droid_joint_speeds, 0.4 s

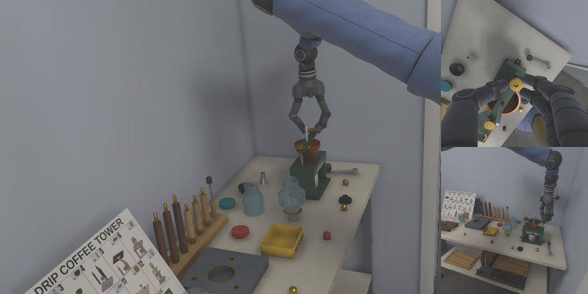R joints 120 33 100 90 62 25 -41, 373 -969 991, 0 0 -100, -100 -8 0, 25, tips 0 -25 176, 15 25 178, -15 21 178. Torso joints 685. Base. Camera 506 687 1620, 11 -92 -37, -99 -6 -13

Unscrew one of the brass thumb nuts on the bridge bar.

[0.30, 0.04, 0.18, 0.06, -0.46, 0.20, 1.80, 0.87, 0.000, 0.007, 0.002, 0.000, -0.013, 0.000, 0.000, -0.011, 0.001, -0.001, 0.000, 0.000, 0.000]
